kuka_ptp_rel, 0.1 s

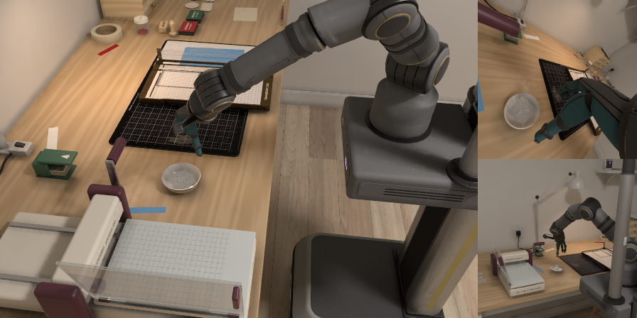R joints -56 42 -40 96 -16 42 89, 530 115 139, 1 2 -100, 62 -78 -1, 80, tips 12 -7 104, 18 85 105, 3 86 105. Torso joints 536. Camera 326 838 770, 9 -73 -68, -99 -13 0

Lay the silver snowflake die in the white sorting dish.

END
